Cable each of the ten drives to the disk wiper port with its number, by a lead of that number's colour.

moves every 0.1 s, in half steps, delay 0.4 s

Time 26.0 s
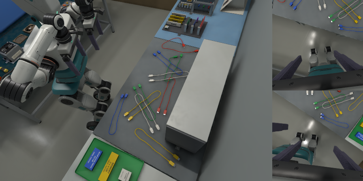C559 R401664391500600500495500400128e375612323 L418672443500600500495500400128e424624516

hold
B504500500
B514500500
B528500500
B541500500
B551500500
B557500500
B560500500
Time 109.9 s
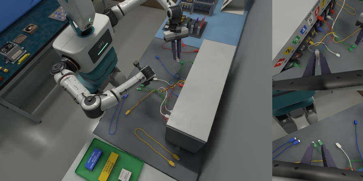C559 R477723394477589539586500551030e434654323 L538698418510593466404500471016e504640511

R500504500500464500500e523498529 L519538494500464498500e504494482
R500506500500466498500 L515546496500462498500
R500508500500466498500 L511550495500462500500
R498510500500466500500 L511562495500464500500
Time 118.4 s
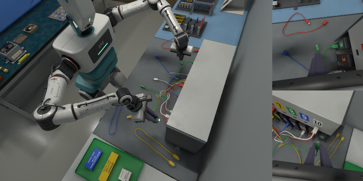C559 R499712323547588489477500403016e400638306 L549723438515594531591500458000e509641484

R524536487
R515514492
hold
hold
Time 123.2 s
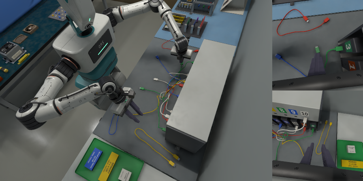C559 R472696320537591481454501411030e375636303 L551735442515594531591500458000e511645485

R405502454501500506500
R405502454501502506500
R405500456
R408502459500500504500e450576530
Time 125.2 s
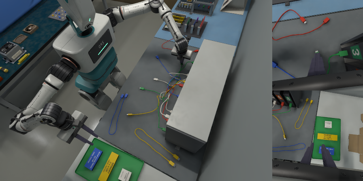C559 R421696296530594484454500411030e337673312 L553741447516594530588500453019e511649489

L500526498
L504520497
L506506497
L506500497
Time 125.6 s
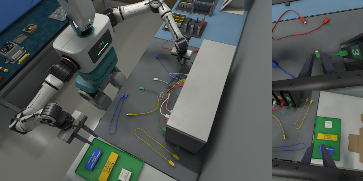C559 R421696296530594484454500411030e337672312 L553742447516594530588500453033e511650489

L504502499
hold
hold
hold
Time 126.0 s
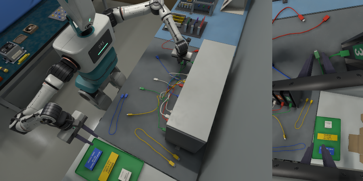C559 R421696296530594484454500411030e337672312 L554745447516594530588500453033e511651487

L500500500500494500467
L500500500500492500500
L500500500500494500500
hold
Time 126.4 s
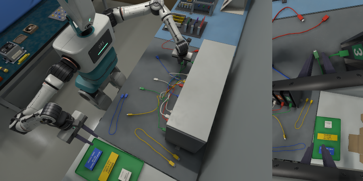C559 R421696296530594484454500411030e337672312 L555746447516594530588500453033e511652487

hold
hold
hold
hold
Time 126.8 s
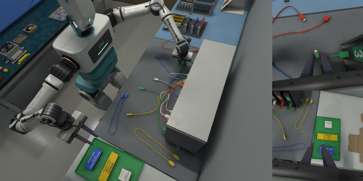C559 R421696296530594484454500411030e337672312 L555745447515594531590500457017e511652486

R507508521500496500500 L499474496500506500500
R514516546500490500500 L497446492500514500500e495464509
R520524569500482500500 L495428489500524500500e492454513
R524530582500476500500 L492426487502532498500
R526530582500470498500 L492438483502534498500
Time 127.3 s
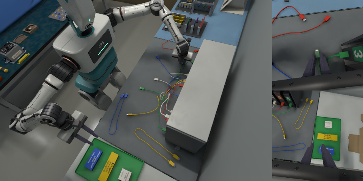C559 R422697298530594485455500411030e337672312 L554743446515594531590500456016e511651487

R523526575500466498500 L493450479502536498500
R520524565502464500500 L491460479504536500500
R517520559502464500500 L493466479502536498500
R516518552500466500500e507496493 L493472477500536498500
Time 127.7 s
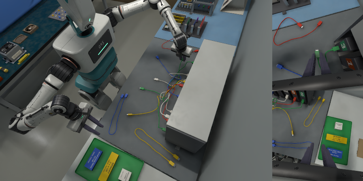C559 R427703314533594490471499404030e337672312 L553728443523594527577499437016e509642491

R514516548500466500500 L491476477502536498500
R515516544502466498500 L491476477502536498500
R513518544502466500500 L491478477500536498500e493484511
R513514542500466500500 L491478477500536500500
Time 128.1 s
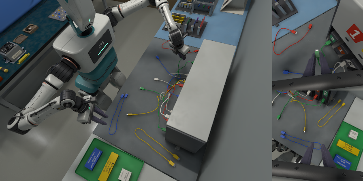C559 R430707326534594498494500400030e338669311 L551721439530593522559499420016e508639493

R513514542500466498500 L493478479500536500500
R513516542500466498500 L493478477500536498500
R513514542500466500500 L491476477500536496500
R513514542502466500500 L491476477500536498500
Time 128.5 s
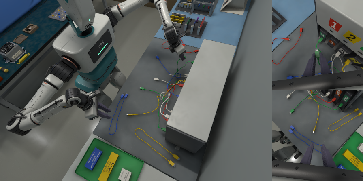C559 R433711336533594507521500402030e341666309 L549716434537592513535500406016e507635495

R513514542502466500500 L491476475500536500500
R513516544500466500500 L489474472500536498500e495492511
R514518546500466500500e548472486 L488472470498536498500e493488511
R516518550500466498500 L488466464498536498500
